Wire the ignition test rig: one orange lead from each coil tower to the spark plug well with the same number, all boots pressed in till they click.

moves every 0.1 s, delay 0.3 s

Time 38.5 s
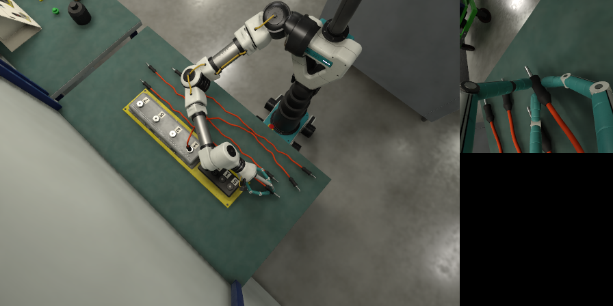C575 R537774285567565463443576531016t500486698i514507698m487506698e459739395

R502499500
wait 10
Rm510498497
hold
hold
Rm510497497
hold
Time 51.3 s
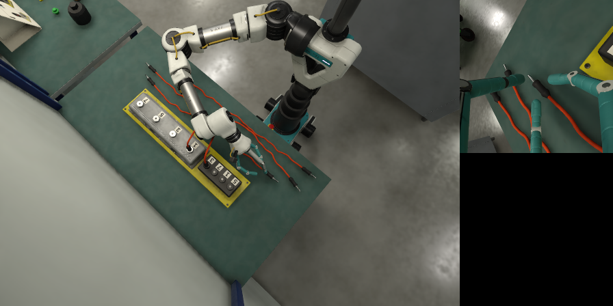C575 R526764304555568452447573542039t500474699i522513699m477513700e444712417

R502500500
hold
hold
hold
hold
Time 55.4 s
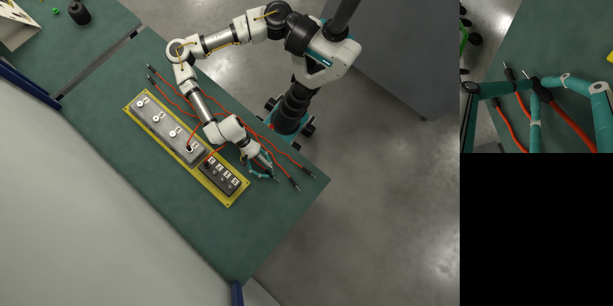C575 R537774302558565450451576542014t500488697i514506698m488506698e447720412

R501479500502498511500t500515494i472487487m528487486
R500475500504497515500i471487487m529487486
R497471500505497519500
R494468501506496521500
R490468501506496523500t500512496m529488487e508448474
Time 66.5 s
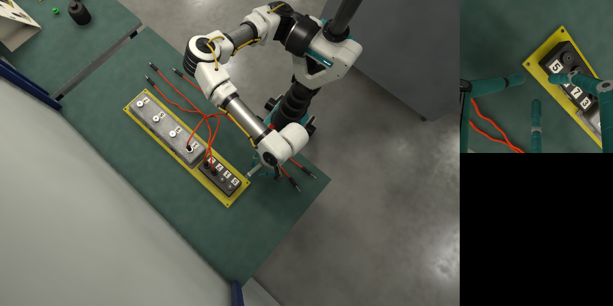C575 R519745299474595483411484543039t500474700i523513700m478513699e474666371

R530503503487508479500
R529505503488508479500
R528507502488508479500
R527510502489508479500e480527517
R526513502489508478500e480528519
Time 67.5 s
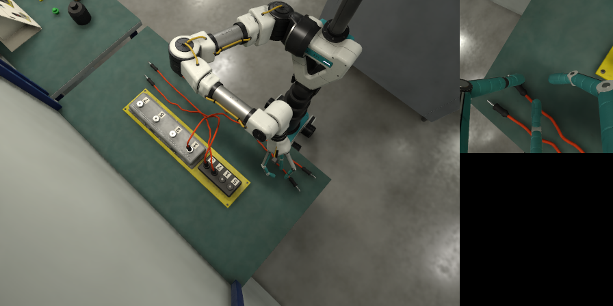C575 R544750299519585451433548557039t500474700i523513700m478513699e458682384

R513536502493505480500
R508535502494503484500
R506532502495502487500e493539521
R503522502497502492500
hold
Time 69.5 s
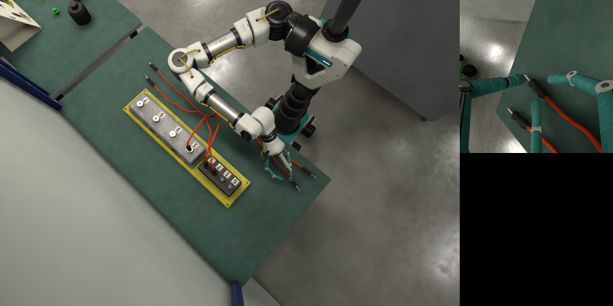C575 R554769298543565437463576553034t500477699i520511699m480512699e451712394

R513520495t500501500i499499500m501499500e507513492
R508517497t500506498i492495498m508496498
R505513499t500504500i497498500m503498500
R503509500t500502500i498499500m501499500
R502506500t500504499i494498498m505498498
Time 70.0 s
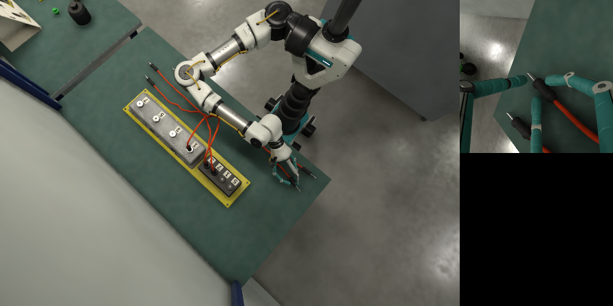C575 R563777294544565437463576553029t500479700i517510699m482510699e456719386

R501504500t500506498i491495497m509496497
Ri491496497
Rt500506499i490497498m510497498
hold
hold
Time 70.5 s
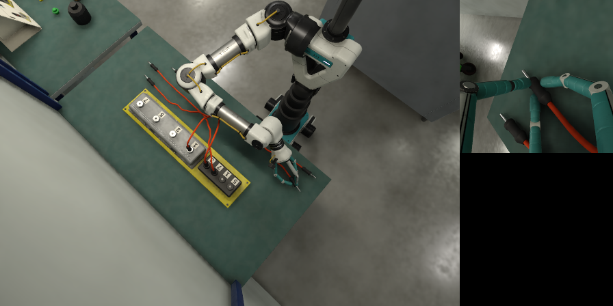C575 R564781294544564437463576553017t500485698i513505698m486506697e457721386

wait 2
R501499500
hold
R501498500
R502497500
Ri490497497m511498497
R502496500
R502493500t500503499i489496496
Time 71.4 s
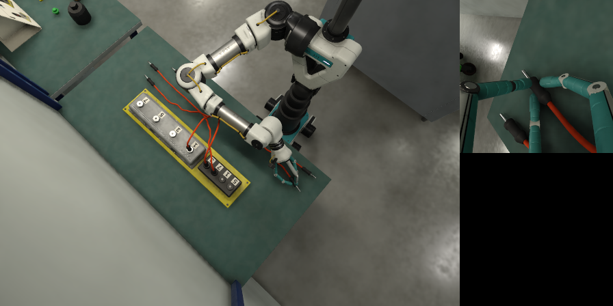C575 R563780294544564437463576553015t500486698i512505698m486505698e457721386

R501488500t500500499i493498498m507498498
R501483500
R501483500t500501500i493499497
R502487501
Rt500501500
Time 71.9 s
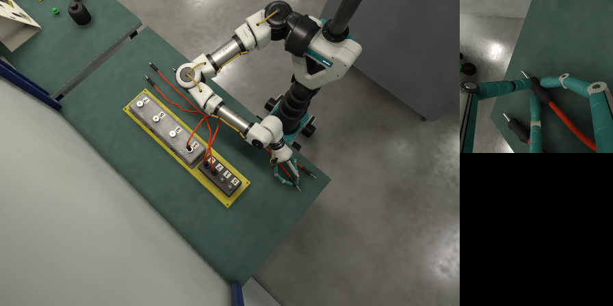C575 R563778294544565437463576553016t500486698i513506699m486506698e457720386

hold
R501499500i492498498
hold
hold
hold
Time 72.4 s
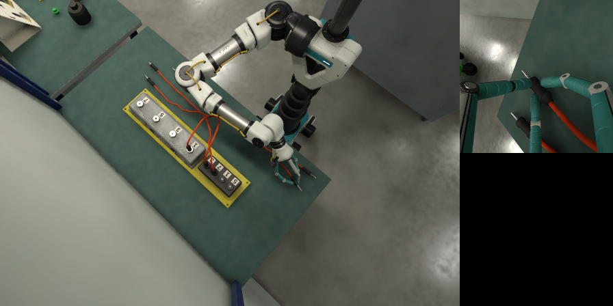C575 R564774294544565437463576553016t500486698i513506698m486506698e457718386

hold
hold
hold
hold
Ri492499497
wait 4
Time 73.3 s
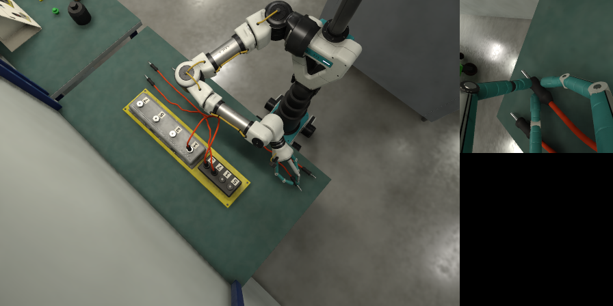C575 R563774294544565437463576553016t500486698i513506698m486506698e457718386

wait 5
R502493500501499503500
R502487500502498507500t500504499i487496496m513495495e503477489
R501480500504497512500t500509497i481492492m519491492
R498475500505496516500t500510497i480492492m520491492
R495471501506495519500t500508497i480492492
R490468501507494521500m520492492
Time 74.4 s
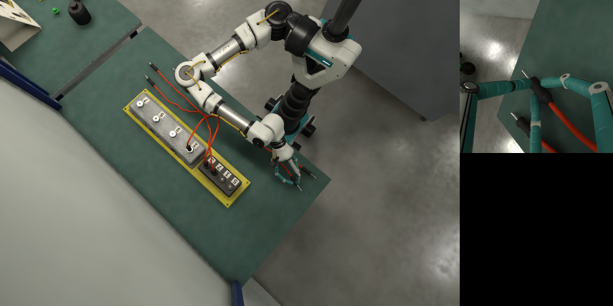C575 R563773294543566438461575553016t500486698i513506698m487506698e457716384

R485468501509493522500t500507498
R481469502510492523500
R476471503510492523500
R473472503510492523500m521493492
R469474503511492522500
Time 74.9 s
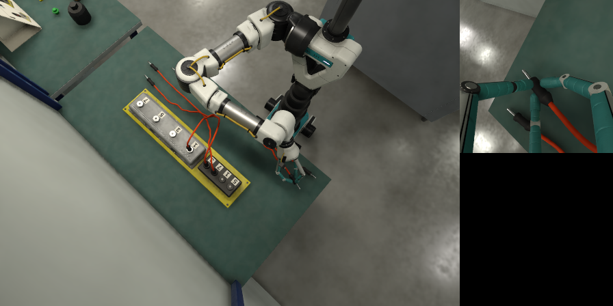C575 R559763294528580446440558555013t500488697i512506698m487506698e462697376

R465476504511491522500
R462478504512491521500e510468500
R459480505512491521500
R456481505513491521500m522494491
R454483505514491521500
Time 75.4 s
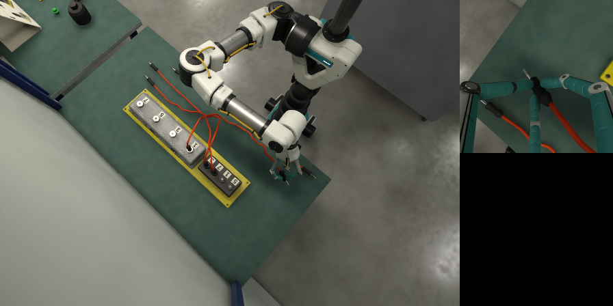C575 R546754296507592461420529553013t500488697i512506698m487505698e467680373

R452484504514491520500
R451485504514491520500
R451486504515491519500i480492492
R451487503516491519500m522495491
R451488501516491519500m523495491
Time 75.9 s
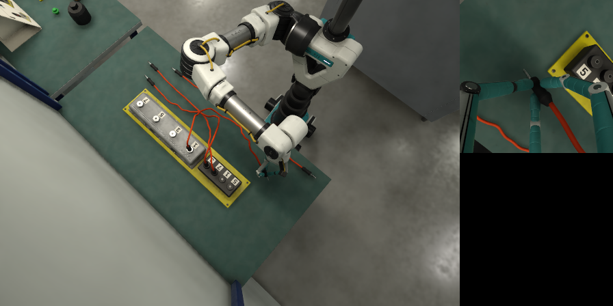C575 R526747299484596477410496544013t500488697i512506698m487505698e470670373

R452489498516491518500
R453492495516492517500i479492492
R457496490516492516500m524495491
R464506484514493514500
R472515479512495512500i478491491
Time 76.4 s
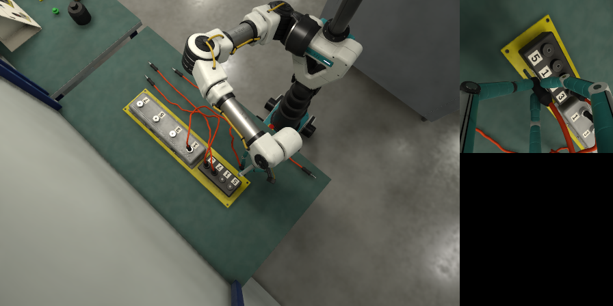C575 R505742301462592493411465528013t500488697i512506698m487506698e474664372

R483521482508496508500t500507498
R490522488505498506500m525495490
R496516495
hold
hold
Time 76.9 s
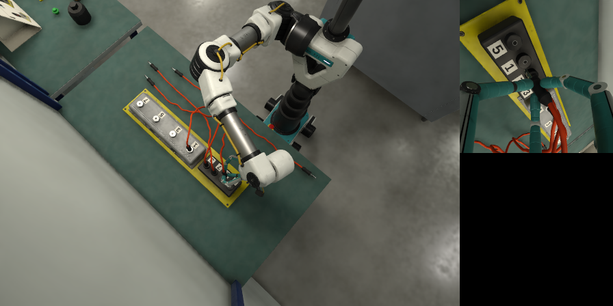C575 R489745296447584506416446512013t500489697i512506698m487506698e481666365

Ri477492491
hold
hold
hold
Rt500506498
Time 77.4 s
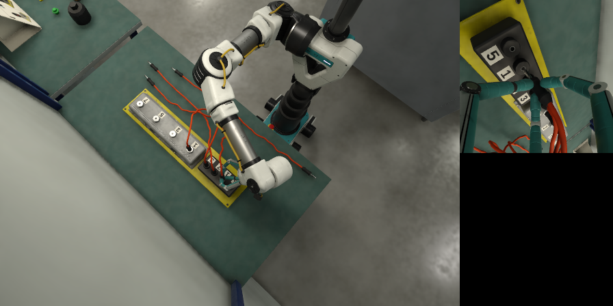C575 R488749295444583507418444511013t500489697i512506698m487506698e482668363

hold
hold
hold
Rm526495490
hold
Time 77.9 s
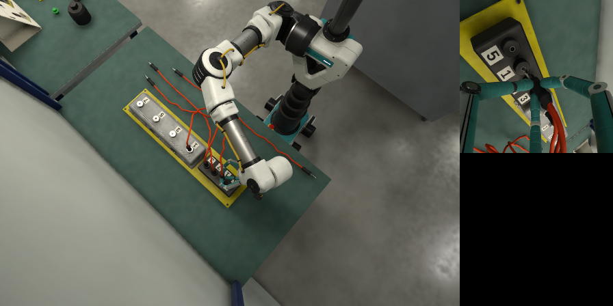C575 R488749295444583507418444511013t500489697i512506698m487506698e482668363

hold
Ri476492491
hold
Rt500505499
Ri476492490
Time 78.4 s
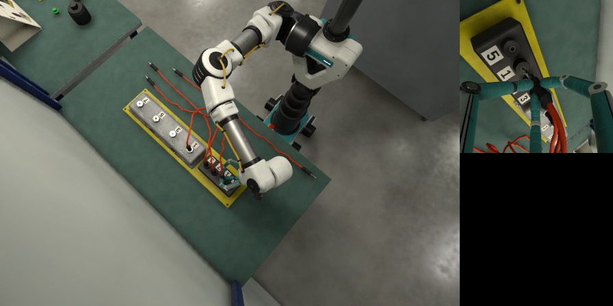C575 R488749295444583507418444511013t500489697i512506698m487506698e482668363

hold
hold
hold
hold
hold
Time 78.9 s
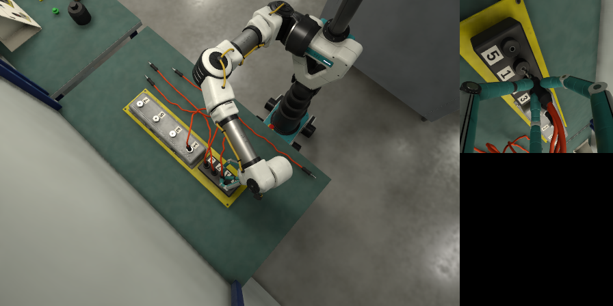C575 R488749295444583507418444511013t500488698i512506698m487506698e482668363

Ri475492490
hold
hold
hold
hold
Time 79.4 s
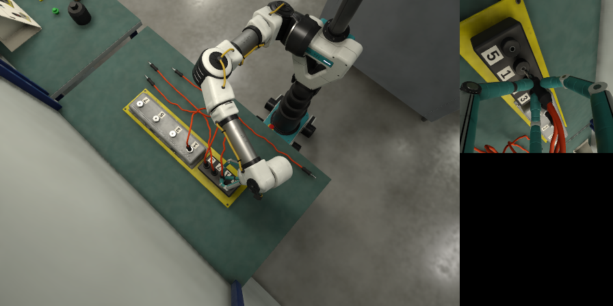C575 R488749295444583507418444511013t500488698i512506698m487506698e482668363

hold
hold
R501501499502500501500
R500502499505500501500
R500504499507500502500t500505499
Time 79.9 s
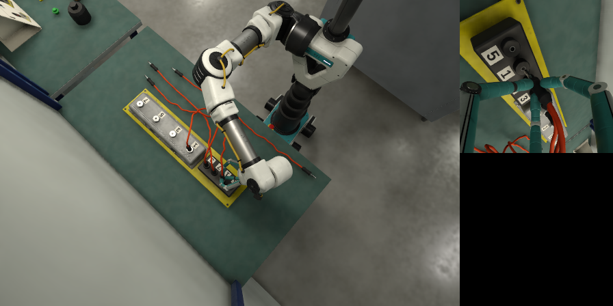C575 R488749295444583507418444511013t500488698i512506698m487506698e482668363

R500504499507500503500
R500505499
R501506500
R501507500
R501507501
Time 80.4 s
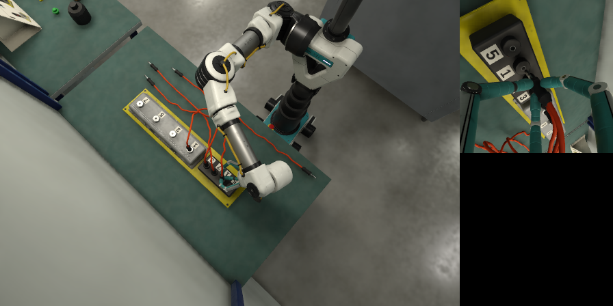C575 R487750295443581512419442508013t500488698i512506698m487506698e484670360

R501508500
R501509500
R501511500
R501513500t500504498i474493489
R501514500
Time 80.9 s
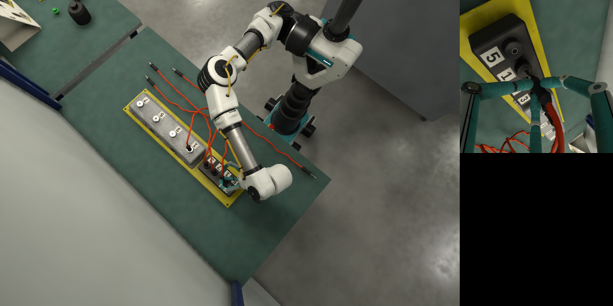C575 R487753295442580514420441506013t500488698i512506698m487506698e485672359

R501516500t500505498i473492489m528494489
R500517500t500507498i470490487m531493487
R500518500t500509497i469488486m534491485
R500521500i471488487m532491486
R499523500501499499500t500512494i475483488m526484488
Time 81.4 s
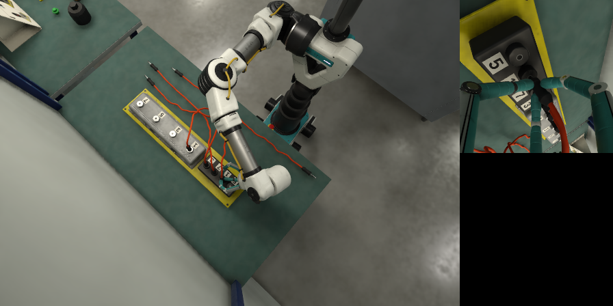C575 R487758295442580514420441506013t500490697i511507698m487507698e485674358

R499518500m526484489
Ri476483489
Rm526484489
Rt500509497
hold
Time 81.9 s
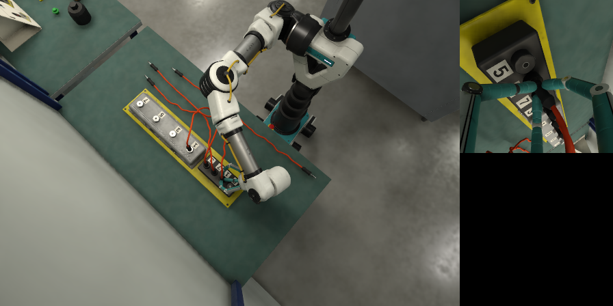C575 R487762294441580513420440506011t500495694i511510697m487509697e485677357

hold
R500503500500500499500
R501497500t500506498i482486493m520488493
R502496500500500500500t500502499i494495498m507496498
Rt500501499i500501500m500501500
Rt500500499i501502500m499502500
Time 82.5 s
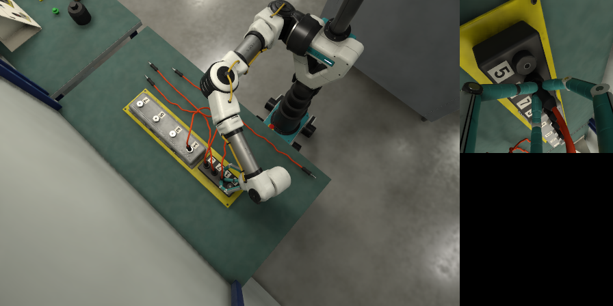C575 R487762294441580514420440506011t500495694i511510697m486508697e485677357

Rt500500499i501502500m499502500
Rt500498500i501502500m499502500
Rt500497500i502502500m499502500
Rt500498500m499502499
Ri501500500m499501500
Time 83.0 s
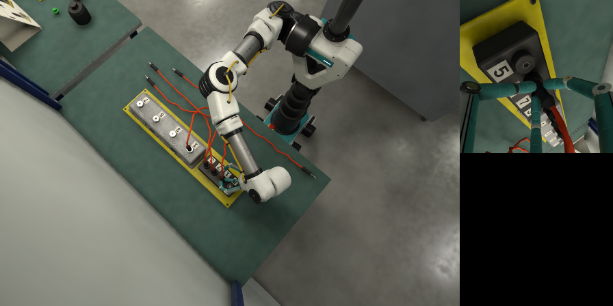C575 R488761294441580514420440506016t500493694i513511697m484509698e486676357

Rt500494502i502499500
R503497500t500488504i505500501m497501501
R508491499499500500500t500487504i506501501m496501501
R515483498499500499500t500491503i506501502m496502501
R526474499497501497500t500495501
R535468500495502494500t500497501
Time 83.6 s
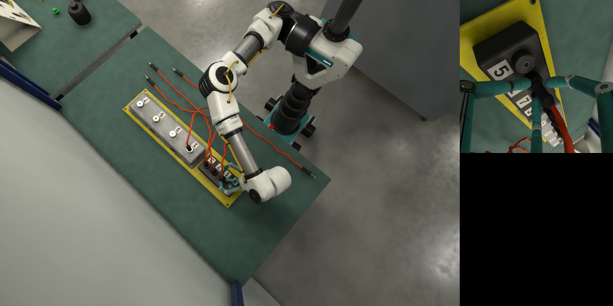C575 R488761294441580513420440506028t500482697i517512698m481511698e486676357

R545466502492503490500
R551467505489504485500e495483510
R553472508487505482500
R551477510487506481500
R548483512487507480500
